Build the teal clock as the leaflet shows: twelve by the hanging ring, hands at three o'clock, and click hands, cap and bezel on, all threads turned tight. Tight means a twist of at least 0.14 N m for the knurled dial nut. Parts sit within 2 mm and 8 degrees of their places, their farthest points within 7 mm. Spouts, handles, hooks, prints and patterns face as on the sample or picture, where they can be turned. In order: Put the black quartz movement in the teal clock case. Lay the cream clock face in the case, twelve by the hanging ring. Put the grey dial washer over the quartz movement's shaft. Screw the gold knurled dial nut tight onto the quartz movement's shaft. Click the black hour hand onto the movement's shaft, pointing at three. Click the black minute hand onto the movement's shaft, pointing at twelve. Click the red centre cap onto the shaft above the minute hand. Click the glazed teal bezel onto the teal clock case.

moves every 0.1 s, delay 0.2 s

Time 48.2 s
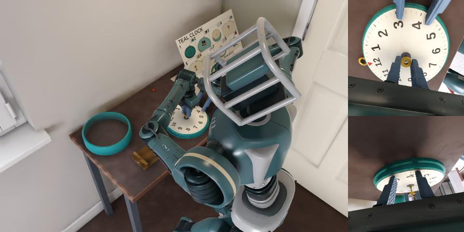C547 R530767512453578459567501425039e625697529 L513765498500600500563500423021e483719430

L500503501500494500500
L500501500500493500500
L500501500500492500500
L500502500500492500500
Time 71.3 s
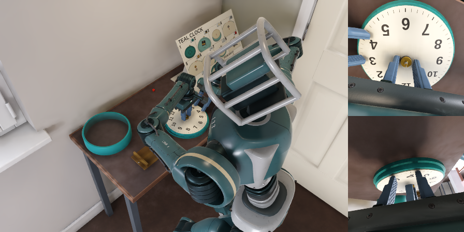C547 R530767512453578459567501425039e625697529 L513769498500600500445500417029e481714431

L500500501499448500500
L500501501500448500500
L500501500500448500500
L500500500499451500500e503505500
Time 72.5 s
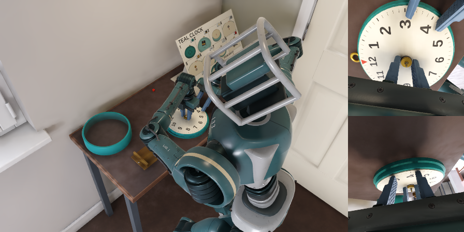C547 R530767512453578459567501425039e625697529 L513769498500600500576500435022e483720430

L500501500500512500500
L500501500500533500500
L500501500500547500500
L500501500501551500500e496491502
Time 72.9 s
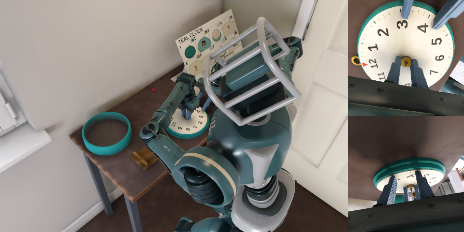C547 R530767512453578459567501425039e625697529 L513769498500600500567500425021e483720430

L500501500501552500500
L500501500501552500500
L500501501501552500500
L500501501501552500500
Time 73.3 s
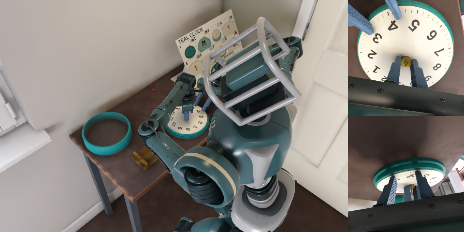C547 R530767512453578459567501425039e625697529 L513769498500600500496500400021e481717430

L500501501501552500500e497491501
L500501500501552500500
L499501500500552500500
L499501500500552499500
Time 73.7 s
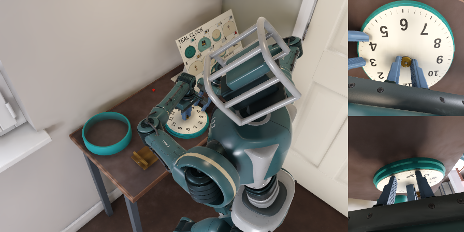C547 R530767512453578459567501425039e625697529 L513769498500600500426500432021e481714431

L500501500500552499500
L500501500501552500500e498494501
L500501500501553500500
L499501500500553499500
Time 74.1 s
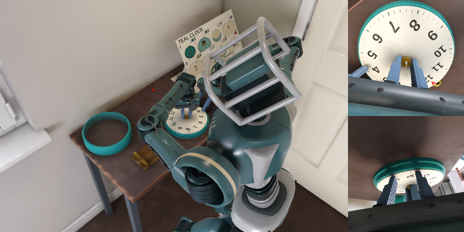C547 R530767512453578459567501425039e625697529 L513769498500600500400500504021e480712431

L499501500500552499500
L499501500500552500500e499494501
L499501500500552500500
L500501500500552500500
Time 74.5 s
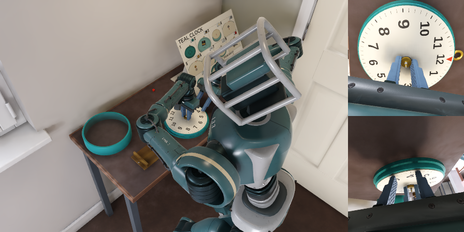C547 R530767512453578459567501425039e625697529 L513769498500600500433500574021e479710431

L500501500500552500500
L500501500500552500500e500495501
L500501500500552500500
L500501500500552500500
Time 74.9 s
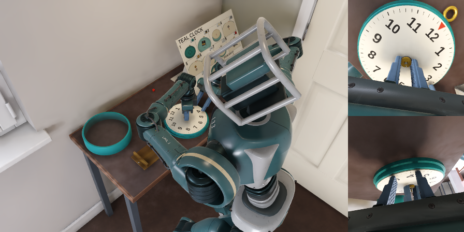C547 R530767512453578459567501425039e625697529 L513769498500600500505500600021e479708431

L500501500500552499500
L500501500501552499500e499497501
L500501500501552500500
L500501500501552500500
